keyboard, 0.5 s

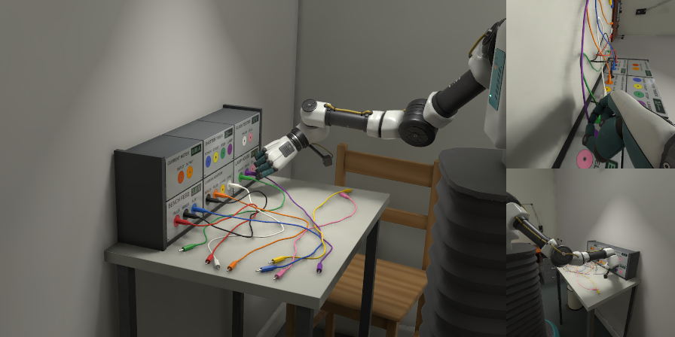R 24 575 1746, -70 65 29, -35 3 -94, 0, tips 18 38 105, 19 51 107, 7 44 64, -10 41 57, -21 41 51. Base. Camera 621, 1 30 95, 100 -2 0

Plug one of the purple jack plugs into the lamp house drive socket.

> d8 r1 s3 z7 thumb -2 -17 6 index -4 20 6 middle 0 0 11 ring -1 0 8 little 0 -1 8 B 0 0 0.1
